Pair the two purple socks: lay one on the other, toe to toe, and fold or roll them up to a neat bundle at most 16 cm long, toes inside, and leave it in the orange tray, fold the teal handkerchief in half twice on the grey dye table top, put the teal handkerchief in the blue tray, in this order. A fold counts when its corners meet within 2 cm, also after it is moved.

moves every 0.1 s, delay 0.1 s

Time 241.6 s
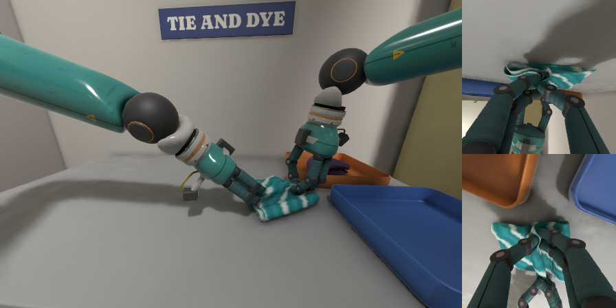C517 R538547330485598513532517407000t500491647i512506647m488506648e604472277 L513545322571566525467500594000t500504646i512493648m488501645e402479296 E506517

hold
hold
R500498500502500500500 L499499500502500500500
R500496501504499501500 L499497500504499501500
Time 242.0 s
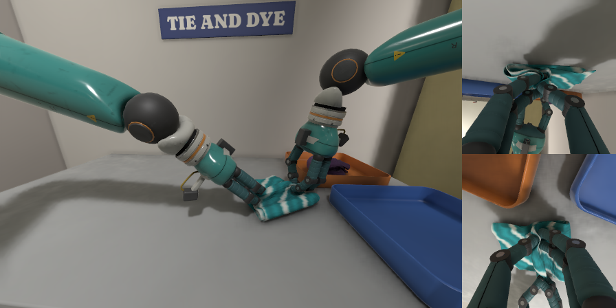C517 R538547330484598513532518407000t500491647i512506647m488506648e604472277 L513545322571565525467500594000t500504646i512493648m488501645e402479296 E506517

R500494501508498503500 L499494500507498502500
R500493502511497504500 L500492500510498502500
R501492502512497504500 L500492500511498502500
R500493502513498505500 L499493501512498502500
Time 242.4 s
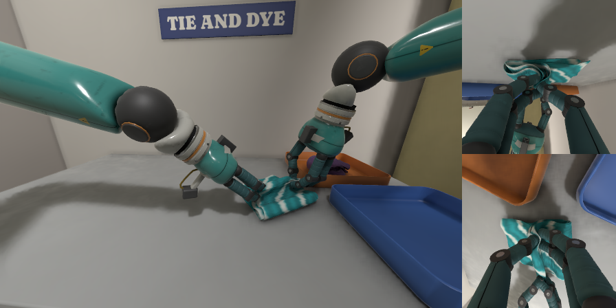C517 R538544331479594525534531411000t500491647i512506647m488506648e608472274 L513542322569564534465488593000t500504646i512493648m488501645e401482295 E506517

R500495503513499505500 L499495502512498503500
R500497503512499505500 L499497502511499503500e499518496
R500498502509500504500 L499498502509500502500
R500500501506500503500 L499500501506501501500
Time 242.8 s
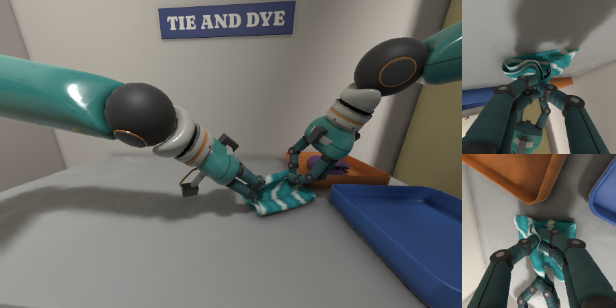C517 R537542333472586543533550420000t500491647i512506647m488506648e615473268 L512540323566559547464470588000t500504646i512493648m488501645e400490293 E506517

hold
hold
R500500500
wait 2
R500501501 L499501501500499501500
R499502504 L499503503499499502500
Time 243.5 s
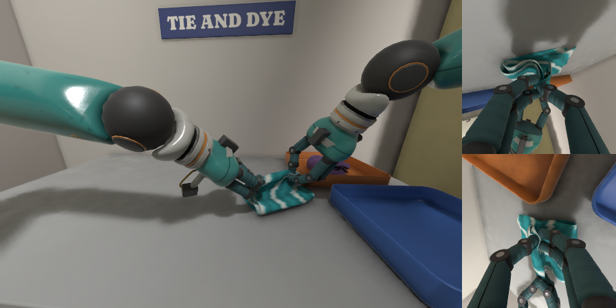C517 R537541333470584545532553421000t500491647i512506647m488506648e616474267 L513540323566558548464468588000t500504646i512493648m488501645e400490293 E506517

R498504507499500499500 L498504505498499502500
R498504509 L497505507498499502500
R497503509 L496505508499499502500
R497502510e493499506 L496503509
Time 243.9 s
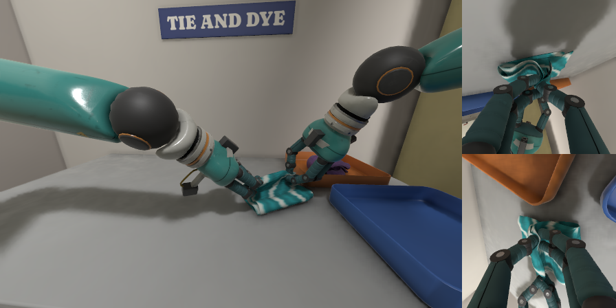C517 R537543336471585544533552421000t500491647i512506647m488506648e614474269 L512541326563561548464468588000t500504646i512493648m488501645e401489294 E506517

R497501511 L496501509500500501500
R496500511 L496500509500500501500
R497501510501500500500 L496501509500500501500
R498499509 L497500508500500501500
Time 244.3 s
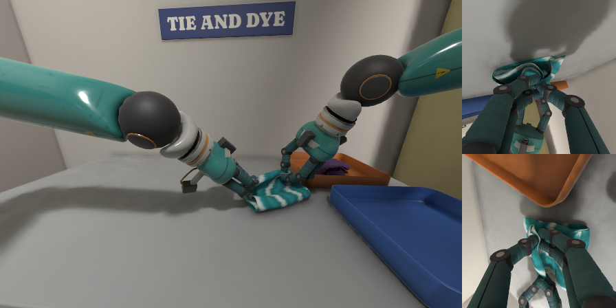C517 R535544340471585544533552421000t500491647i512506647m488506648e611475272 L510543330562562548464468588000t500504646i512493648m488501645e401488294 E506517

R498499507 L497500506
R499499505 L497500504500499501500
L498500502
hold
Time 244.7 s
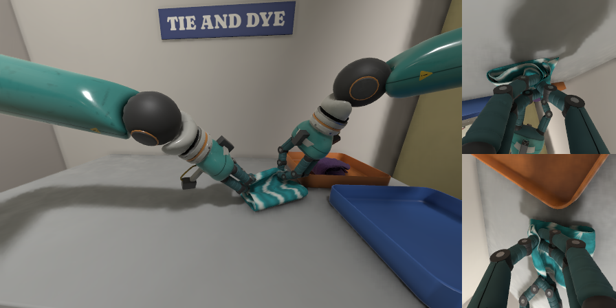C517 R534544343471585545533553421000t500491647i512506647m488506648e609476274 L509543333561562549464467587000t500504646i512493648m488501645e401487294 E506517

hold
R500500502 L499500501
R499500503 L498500502
R498500506499501500500 L497500504500501500500
R497500508 L496499506
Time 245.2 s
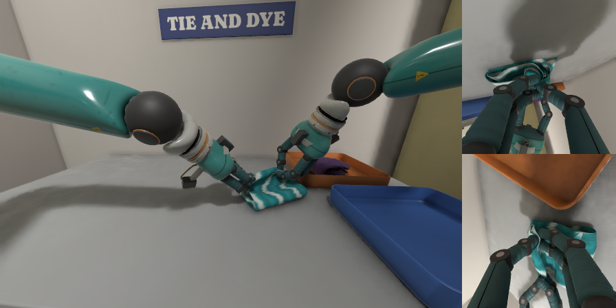C517 R534544344471585545533553421000t500491647i512506647m488506648e608476274 L509543333561563549464467587000t500504646i512493648m488501645e401487294 E506517

R496500509498500500500 L496500507
R496501509 L496501507e498495500
R496502507498500499500 L495501505500500499500e497496499
R496502504497500498500 L495502503500501498500
